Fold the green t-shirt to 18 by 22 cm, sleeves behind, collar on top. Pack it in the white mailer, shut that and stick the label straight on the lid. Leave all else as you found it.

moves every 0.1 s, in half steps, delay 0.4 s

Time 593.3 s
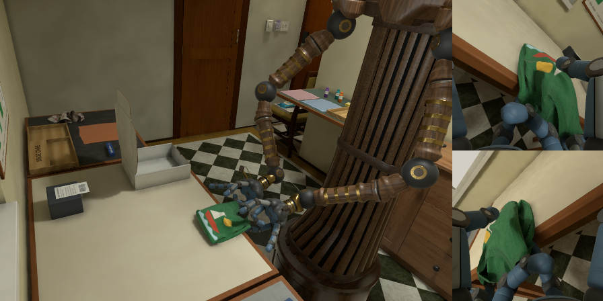C527 R521703507425527439518596521067t500423679i646500657m500509678r526500613e559607618 L538703479411527464473404495067t500577679i646500657m500490679r526500613e679624471

hold
hold
hold
hold
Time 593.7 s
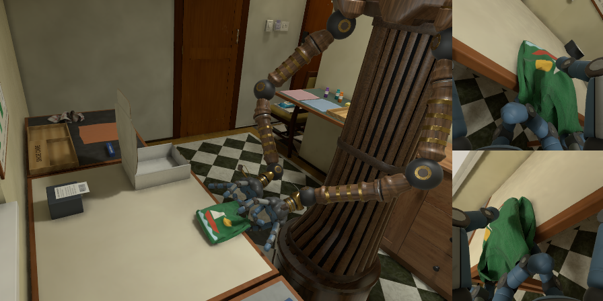C527 R521703507427530439520595523067t500423679i646500657m500509678r526500613e558607621 L537703480411531465469405495067t500577679i646500657m500490679r526500613e679623469

hold
R502496500 L502498502
hold
R502498500
L502498500
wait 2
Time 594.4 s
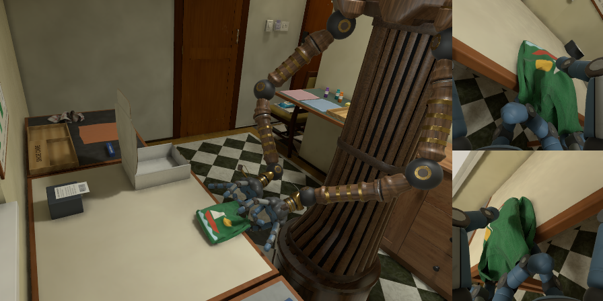C527 R521703506427530438519595523067t500423679i646500657m500509678r526500613e558607621 L537703480411531465469405495067t500577679i646500657m500490679r526500613e679623469

Rt500518501m500494496
Rt500507505
Rt500508504
Rt500509503
Rt500509503
Rt500509503m500499499
Rt500509502
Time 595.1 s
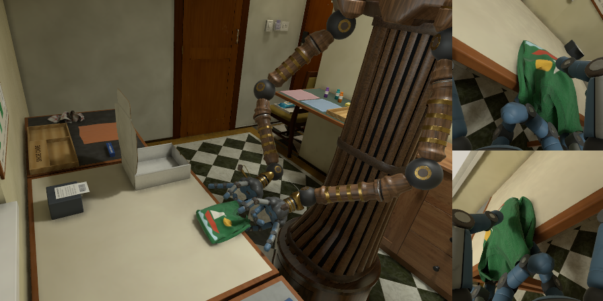C527 R521703506427530438519595523052t500433682i646500657m500505675r526500613e558607621 L538703480411531465469405495067t500577679i646500657m500490679r526500613e679623469

Rt500511501
Rt500513501
Rt500513500
Rt500515499
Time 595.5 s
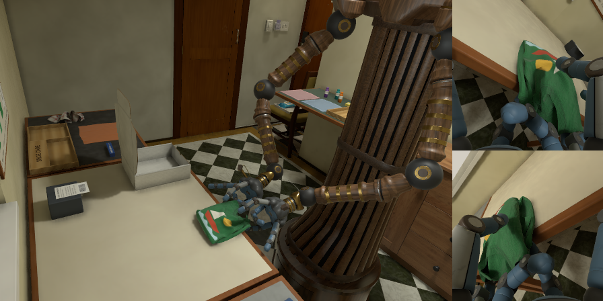C527 R521703506427530438519595523042t500442686i646500657m500504674r526500613e558607621 L538703480411531465469405495067t500577679i646500657m500490679r526500613e679623469

Rt500517497
Rt500517496
Rt500517495 Lt500495500m500505497
Rt500517495 Lt500483501m500505496
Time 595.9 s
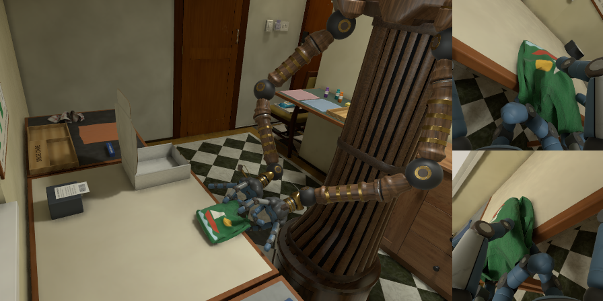C527 R521703506427530438519595523026t500458687i646500657m500503674r526500613e558607621 L538703480411531465469405495067t500577679i646500657m500490679r526500613e679623469

Rt500516495 Lt500493504
Rt500517493 Lt500491504m500504497
Rt500516492 Lt500491503
Lt500491503
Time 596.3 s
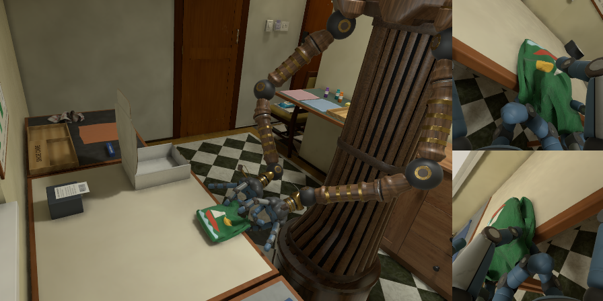C527 R521703506427530438519595523006t500478682i646500657m500504674r526500613e558607621 L538703480411531465469405495063t500574679i646500657m500492678r526500613e679623469

Lt500491503
Lt500491502
Lt500491502
Lt500488501
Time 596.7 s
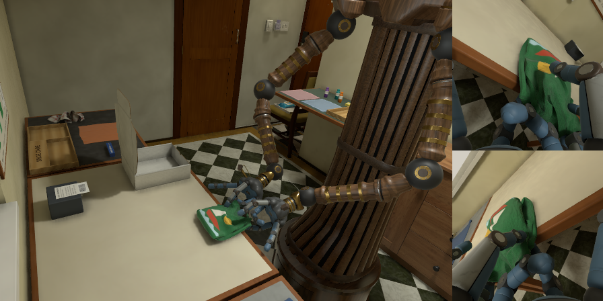C527 R521703506427530438519595523003t500485681i646500657m499508676r526500613e558607621 L538702480411531465469405495044t500560683i646500657m500497674r526500613e679623469

Lt500487500
Lt500484498
Lt500483497
Lt500483496
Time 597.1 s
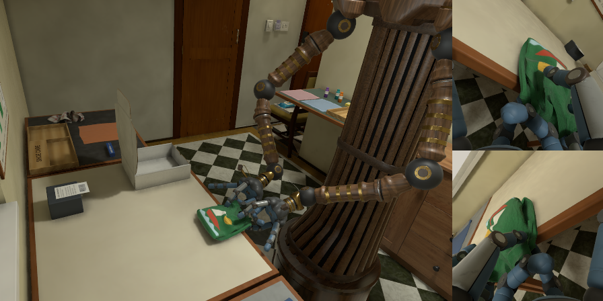C527 R521703506427530438519595523003t500485681i646500657m499508677r526500613e558607621 L538703480411531465469405495033t500550686i646500657m500497674r526500613e679623469

Lt500483495
Lt500483495
Lt500484494
Lt500483492
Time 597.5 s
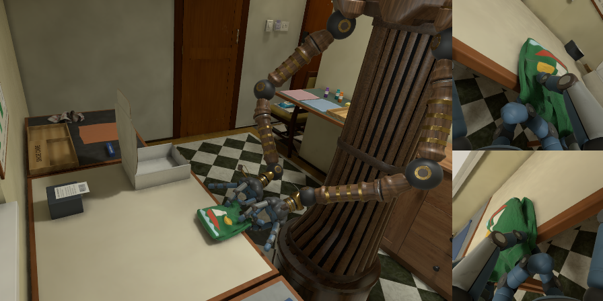C527 R521703506427530438519595523003t500485681i646500657m499508677r526500613e558607621 L538703480411531465469405495014t500531685i646500657m500497674r526500613e679623469

Lt500484492m500502499
Lt500485492
hold
hold
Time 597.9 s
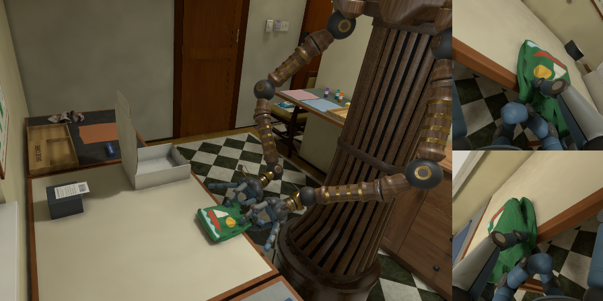C527 R521703506427530438519595523003t500485681i646500657m499508677r526500613e558607621 L537702480411531465469405495004t500518682i646500657m500494676r526500613e679623469

hold
hold
hold
hold
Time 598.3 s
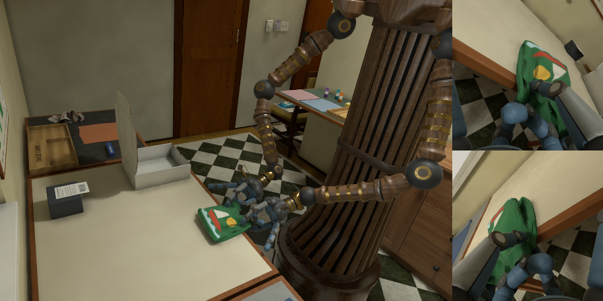C527 R521703506427530438519595523003t500485681i646500657m499509677r526500613e558607621 L537702480411531465469405495004t500514681i646500657m500490678r526500613e679623469

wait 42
R502492500500500498500 L502492500
R502484500 L502484500502500498500
R500474502502500498500 L500474498
R500466502505500497500 L500466500503502496500
R498464502503502494500 L500462500503502496500
R498464500503502494500 L500462498503500496500
R498464500503500494500 L498464498503500494500
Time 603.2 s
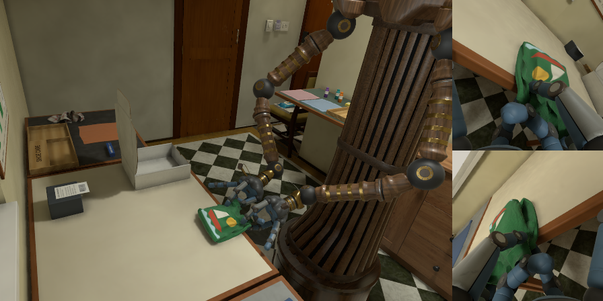C527 R521700506428531439520595524003t500486681i646500657m499509677r526500613e556605623 L537700480412532466468405493004t500514680i646500657m500490678r526500613e680622467

R496462499503500494500 L497464495505500495500
R494464497503500493500 L493464495505498495500
R491464496501500492500 L491466492503498494500
R487466495501502494500 L491466492503500494500
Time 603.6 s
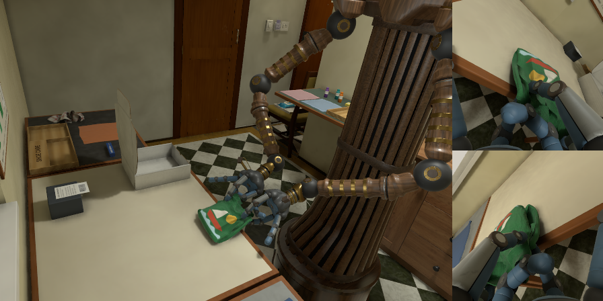C527 R520692507429536440525593527003t500486681i646500657m499509677r526500613e551600627 L537692479413536467465407491004t500513680i646500657m500490678r526500613e682619462

R485466495503502494500 L490466490505500495500e492484480
R487466495503500493500 L488464490505500495500e487484481
R485466495503500494500 L488468490505500495500e484482479
R487474495503500494500 L489474492503500494500e483484483
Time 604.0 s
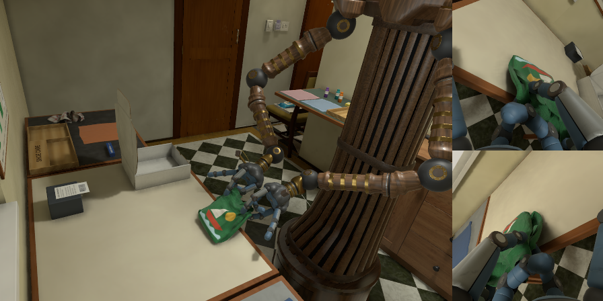C527 R518685506430541441530591528003t500486680i646500657m499509677r526500613e547595629 L535685478415541467461409488004t500513680i646500657m500490678r526500613e681615457

R493482497 L493482495
R496490499
L502494498500500500500
hold
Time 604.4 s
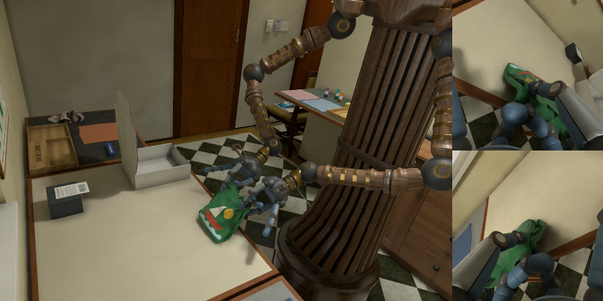C527 R515679504432546443534589531003t500486680i646500657m499509677r526500613e542589629 L532679475417546469457411485004t500513680i646500657m500490678r526500613e679612452

R502498500
hold
hold
hold
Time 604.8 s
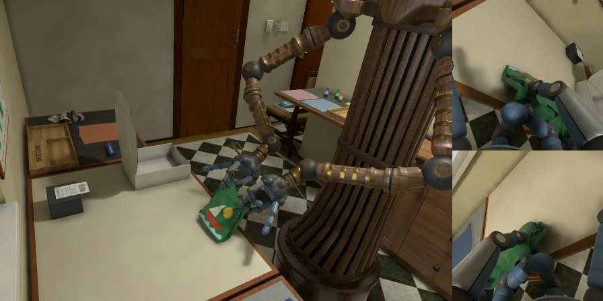C527 R514677504433547443535588531003t500486680i646500657m499509677r526500613e542588630 L532677475417546469456411484004t500513680i646500657m500490678r526500613e678611451

hold
R498492500500502498500 L496492497500498498500
R493484497501502496500 L491484494
R485474493503502496500 L486476489503498496500
R480466490503500494500 L482468486505498495500
R478460488503502493500 L479460482505498493500
R478454490505502493500 L481456484503498493500
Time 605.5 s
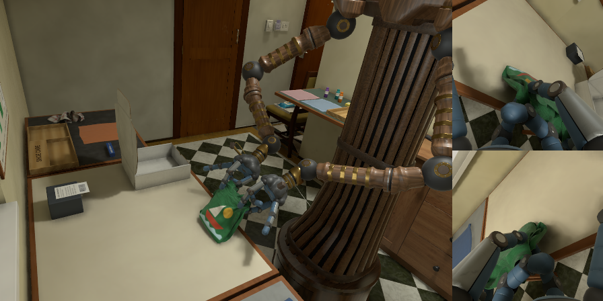C527 R514677504433547443536588531003t500486680i646500657m499509677r526500613e541587629 L531676474418547468456412484004t500513680i646500657m500489678r526500613e677610451

R481454490505502493500 L483454484503498493500
R483452493503502493500 L486452489505498493500
R489452496503502493500 L491452492505498493500
R493452497503502493500 L493452495503500493500
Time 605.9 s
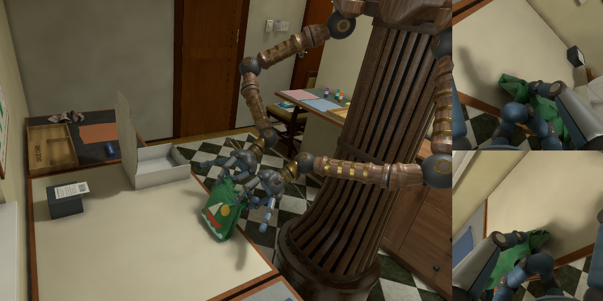C527 R509669501434552445541585533003t500487680i646500657m499510677r526500613e536579628 L527669471420552469452414480004t500513680i646500657m500489678r526500613e672605446

R494452497503502493500 L494452497503500494500
R494450497503500494500 L495450495503498494500
R496450497503500494500 L497450495503498494500
R496450499503500494500 L498450498503500494500
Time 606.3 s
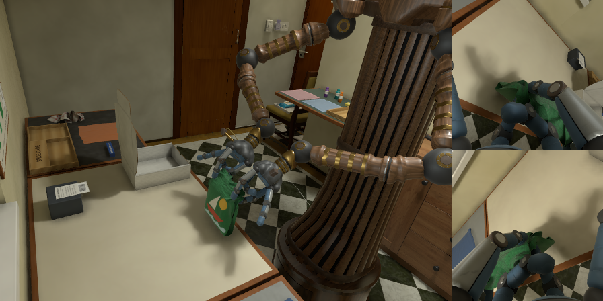C527 R505659500437557448546582535003t500487680i646500657m499510677r526500613e531570627 L524660469424557470448418477004t500513680i646500657m500489678r526500613e667597440

R496448497503502494500 L498450498503500494500e485476485
R496448499503502494500 L498448500505498495500
R500452500503500494500 L498450498503498494500
R500456502503500494500 L500454500503500496500
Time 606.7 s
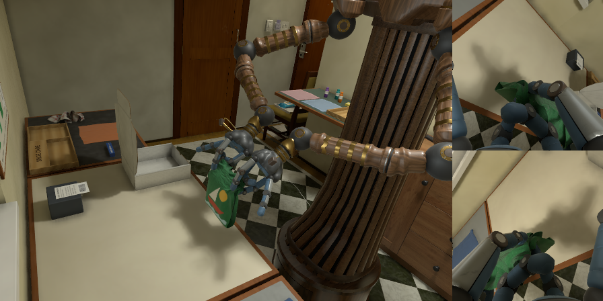C527 R504649499439562450550579536003t500487680i646500657m499510677r526500613e528560627 L523649468427561471444421474004t500513680i646500657m500489678r526500613e663591435

R500466502 L502466500503500496500
R500474500500502498500 L502476500
R502486500 L502486500
hold
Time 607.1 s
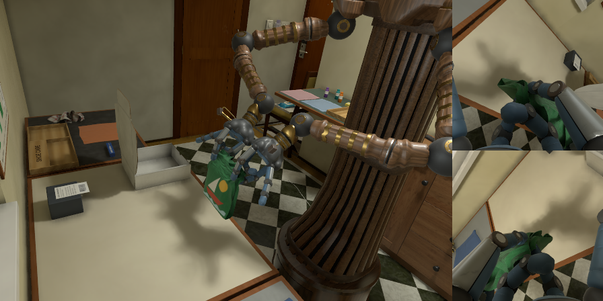C527 R504639499442565451553576538003t500487680i646500657m500510677r526500613e525551627 L522639467429565472441424472004t500512680i646500657m501489679r526500613e661585432

hold
hold
hold
hold
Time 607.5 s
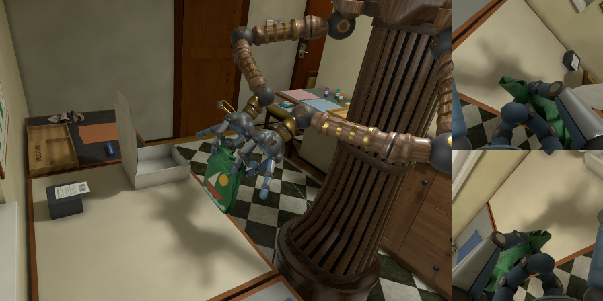C527 R503634499442567452555575538003t500487680i646500657m500510677r526500613e524549627 L522635467430566473440425471004t500512680i646500657m501489679r526500613e660583431

hold
hold
hold
hold
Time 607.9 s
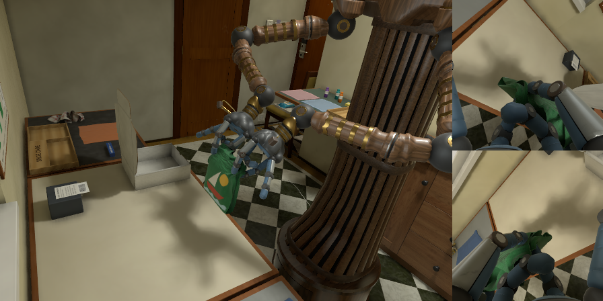C527 R503634499442566452555575538003t500487680i646500657m500510677r526500613e524549627 L522635467430566473440425471004t500512680i646500657m501489679r526500613e660583431

hold
hold
B501495500
B503487500
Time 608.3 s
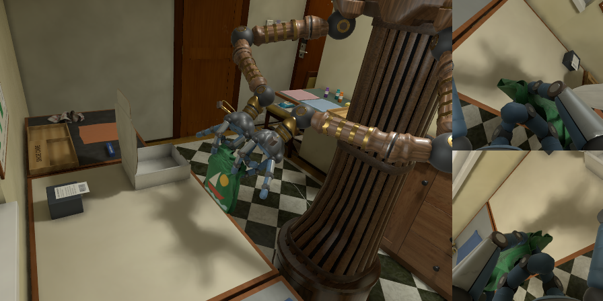C527 R503634499442566452555575538003t500487680i646500657m500510677r526500613e524549627 L522635467430566473440425471004t500512680i646500657m501489679r526500613e660583431

B506479500
B509471500
B511463500
B512456500
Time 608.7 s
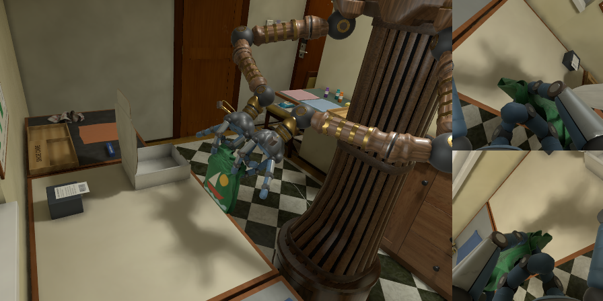C527 R503634499442566453555575538003t500487680i646500657m500510677r526500613e523549629 L521635468430566473441425471004t500512680i646500657m501489679r526500613e658583433

B513451500
B515446500
B517442500
B517438500
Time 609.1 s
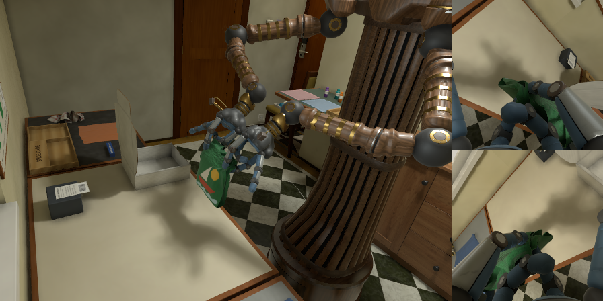C527 R492635509442567453555575538003t500487680i646500657m500510677r526500613e511549640 L510635478430566473440425471004t500512680i646500657m501489679r526500613e646583444

B518436500
B518435500
B518435500
B518436500
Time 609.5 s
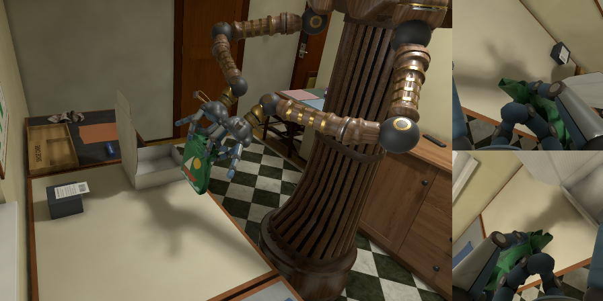C527 R474634527442566452555575538003t500487680i646500657m500510677r526500613e492549658 L492635496430566473440425471004t500512680i646500657m501489679r526500613e627583463

B518438500
B517441499
B515446499
B513451500
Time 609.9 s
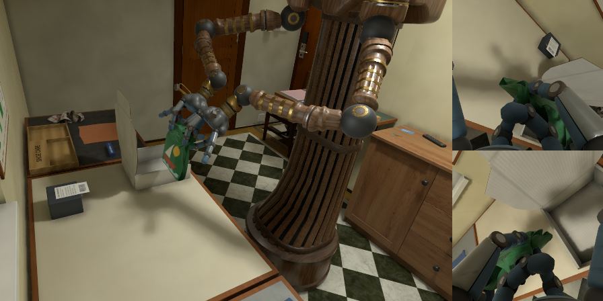C527 R452635548443566452555575538003t500487680i646500657m500510677r526500613e470549679 L470635517430566473440425471004t500512680i646500657m501489679r526500613e606583483

B512457500
B511463500
B508471500
L503500496 B506479500
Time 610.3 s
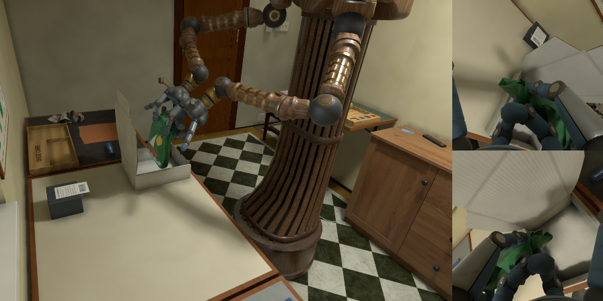C527 R432635567443567452555575537003t500487680i646500657m500510677r526500613e452549697 L451635535430566473440425471004t500512680i646500657m501489679r526500613e587583501

B504487500
hold
hold
hold
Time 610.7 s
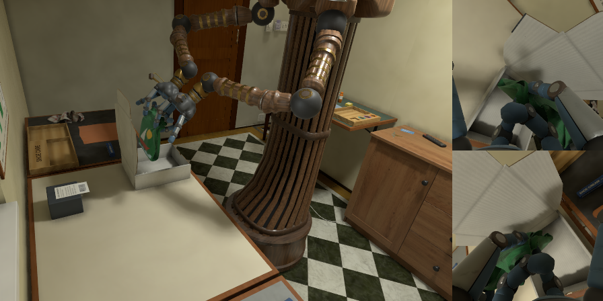C527 R421635578443567452555575537003t500487680i646500657m500510677r526500613e442549706 L439635546430566473440425471004t500512680i646500657m501489679r526500613e577583510

hold
hold
hold
hold
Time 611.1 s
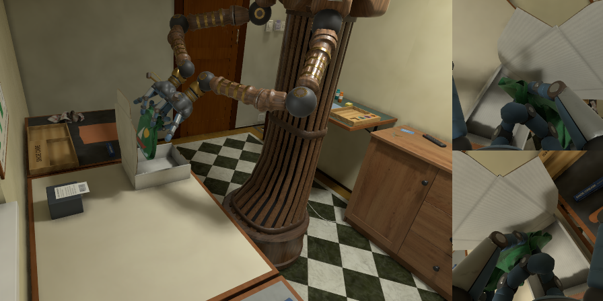C527 R420634579442566452555575538003t500487680i646500657m500510677r526500613e441549707 L438635547430566473440425471004t500512680i646500657m501489679r526500613e576583511

hold
hold
hold
hold
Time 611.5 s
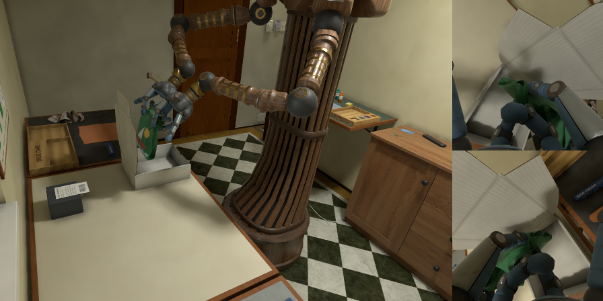C527 R420635579442566452555575538003t500487680i646500657m500510677r526500613e441549707 L438635547430566473440425471004t500512680i646500657m501489679r526500613e576583511

hold
R500500500 L500502500
R496504499 L496504499
R494508499 L494508499500500498500
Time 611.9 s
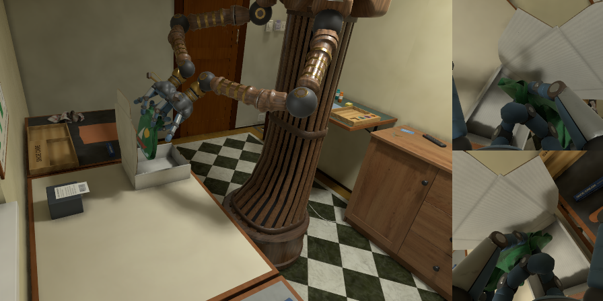C527 R420634579442566452555575538003t500487680i646500657m500510677r526500613e441549707 L438635547430566473440425471004t500512680i646500657m501489679r526500613e576583511

R492512500500500498500 L492510499
R488514500 L488514498
R486518497500500498500 L486518497502498498500
R486522497500500498500 L487520495
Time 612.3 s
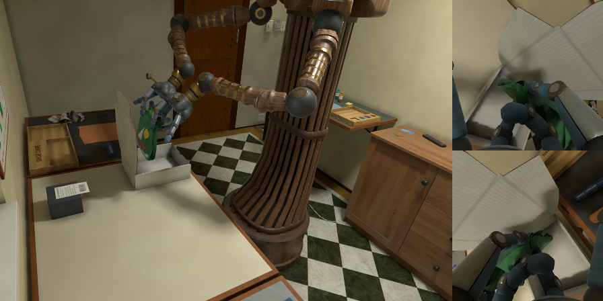C527 R419636578442566452555575538003t500487680i646500657m500510677r526500613e441550707 L437636547431567473440426471004t500512680i646500657m501489679r526500613e575583512

R486524497500500498500 L487522495502500498500
R487524495501500496500 L487526495502500498500
R487526495 L489528496502498498500
R489528496502500498500 L491528496503498496500
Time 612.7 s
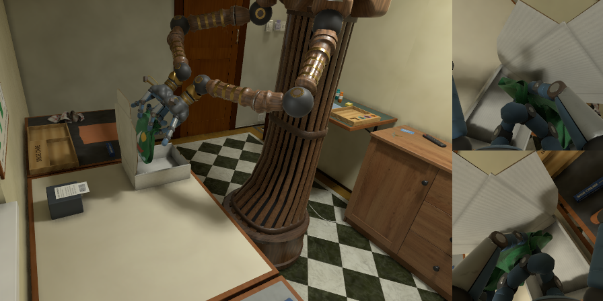C527 R415640577444568453556573538003t500487680i646500657m500510678r526500613e441551706 L434640546432568473439427469004t500512680i646500657m501489679r526500613e572584513

R492530499503500496500 L492528499
R494530499 L494530497502500498500
R494530499501502496500 L496532497503500496500
R494530497 L496530497
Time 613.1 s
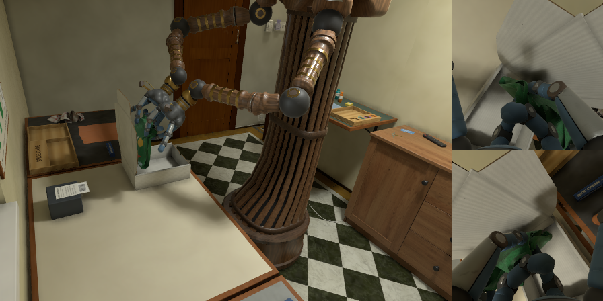C527 R412647576445570454558572539003t500487680i646500657m500510678r526500613e442554703 L431647545433570474438429467004t500512680i646500657m501489679r526500613e570585515

R496532497503500496500 L496532497501500496500
R498532500 L498532498503500496500
R498530500503500496500 L500530498503500496500
R504530501503500494500 L504528501503500494500
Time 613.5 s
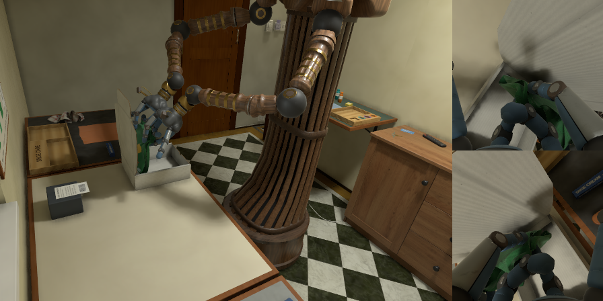C527 R410654575447572455560569539003t500487680i646500657m500510678r526500613e443557701 L429654544435572475436431466004t500512680i646500657m501489679r526500613e568587517

R507526505503500494500 L507526505503500494500
R515526509503500493500 L515526509503500493500
R518526512505500493500 L520526512503500493500
R522526512505500493500 L522526512505500493500
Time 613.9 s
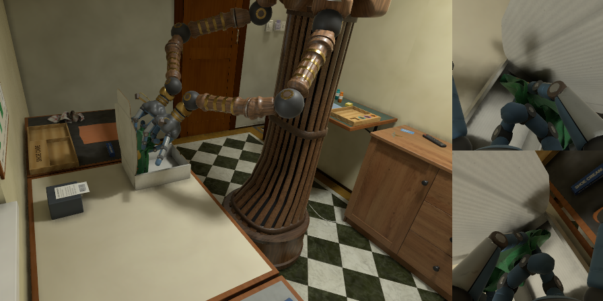C527 R410662575450574456563566541003t500487680i646500657m500510678r526500613e444560698 L428662544438575477434434465004t500512680i646500657m501488679r526500613e566588519

R524524513506500491500 L522526512506500491500
R522524512503500493500 L522524510503500493500
R520524512503500493500 L522522512503500493500
R520522514505500493500 L522522512505500493500
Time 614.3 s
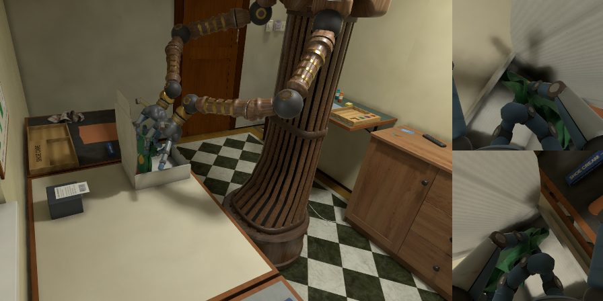C527 R413668577454578459566562543003t500487680i646500657m500511678r526500613e444561697 L432668546442579479430439463004t500512679i646500657m501488679r526500613e567589520

R522520514505500493500 L522522512503500493500
R524522515503500493500 L522522512503500493500
R524522515503500493500 L524520513503500493500
R524520515505500495500 L524520513503500493500
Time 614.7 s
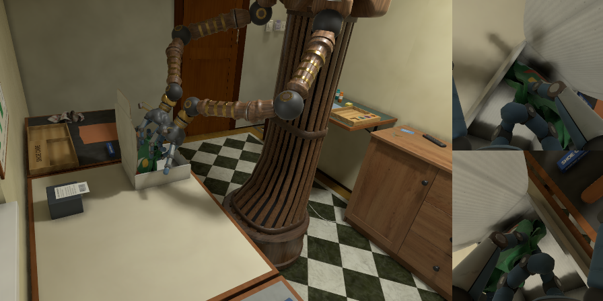C527 R418674580459582461570556545003t500488680i646500657m500511678r526500613e444562697 L437674549446583482427444461004t500512679i646500657m501488679r526500613e568590520

R524520513505500495500t500510494 L524520515505500493500
R524518513503500493500 L524518513505500493500
R524516515503500493500 L524516513503500494500
R522516514503500494500 L522514512503500494500
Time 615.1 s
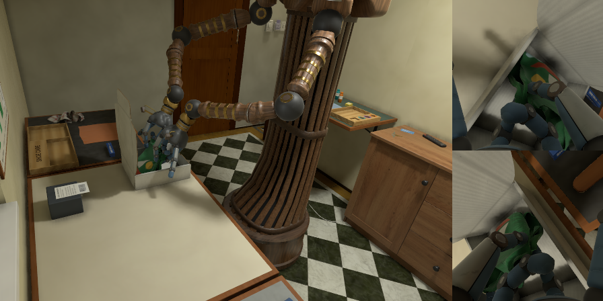C527 R423679583463586464572551547003t500488680i646500657m500511678r526500613e445563697 L441679551451586485424449460004t500512679i646500657m501488679r526500613e568591521

R520514512503500494500 L520514512503500494500
R517510509503500494500 L517510509503500496500
R513508509503500496500 L513508507501500496500
R511504506 L511506504501500496500
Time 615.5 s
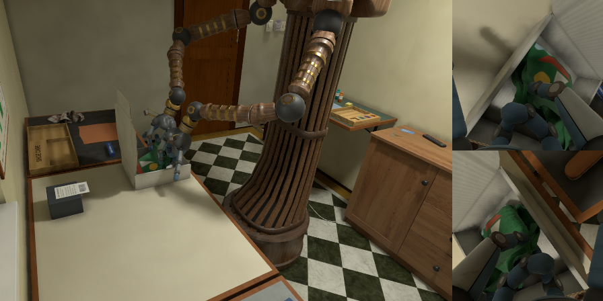C527 R428683586467588466575546548003t500488680i646500657m500511678r526500613e445565697 L446683554455588487422454458004t500511679i646500657m501488679r526500613e570593521

R509502506500500498500 L509504506
L506500503
R502500502
hold
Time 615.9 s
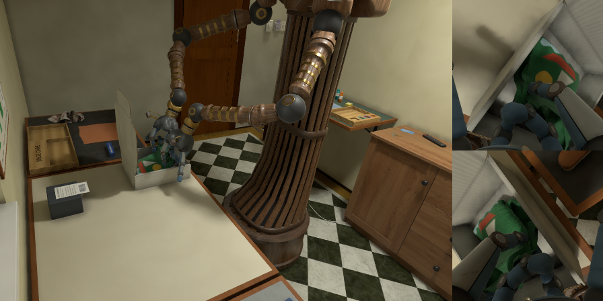C527 R431686587469590468576543549003t500488679i646500657m500511678r526500613e446565697 L449686556457590489421457457004t500511679i646500657m501488679r526500613e570593522

R502498500
hold
Lt500509502m499494501
Lt500511502
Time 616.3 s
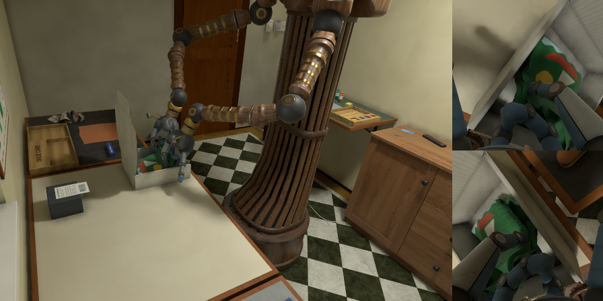C527 R431686588470590468576543549003t500488679i646500657m500511678r526500613e446565697 L450686556458590489420457457004t500511679i646500657m501488679r526500613e571594522

hold
Lt500511501m500498499
Lt500511501m500500499
Lt500511501
Lt500511500
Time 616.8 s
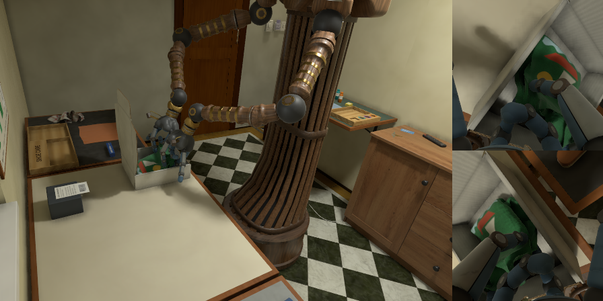C527 R431686588470590468576543549003t500488679i646500657m500511678r526500613e446565697 L450686556458590489420457457018t500521681i646500657m500483680r526500613e570594522

hold
Lt500503499
Lt500498498
Lt500497497
